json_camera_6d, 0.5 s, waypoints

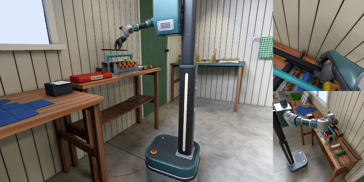R -188 -415 1497, -16 99 1, -79 -14 59, 12, tips 14 32 124, 23 59 125, 6 60 125, -10 43 56, -22 42 51. Base. Camera 1015, -4 -97 -25
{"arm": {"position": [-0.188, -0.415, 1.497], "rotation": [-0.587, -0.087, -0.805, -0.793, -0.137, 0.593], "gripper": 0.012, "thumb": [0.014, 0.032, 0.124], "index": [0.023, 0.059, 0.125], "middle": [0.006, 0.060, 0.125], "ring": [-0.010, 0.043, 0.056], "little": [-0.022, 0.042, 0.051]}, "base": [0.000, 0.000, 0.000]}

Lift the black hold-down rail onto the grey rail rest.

{"arm": {"position": [-0.266, -0.378, 1.569], "rotation": [-0.560, -0.058, -0.826, -0.814, -0.144, 0.563], "gripper": 0.000, "thumb": [0.017, 0.058, 0.113], "index": [0.022, 0.047, 0.120], "middle": [0.005, 0.048, 0.120], "ring": [-0.010, 0.044, 0.056], "little": [-0.021, 0.041, 0.051]}, "base": [0.000, 0.000, 0.000]}
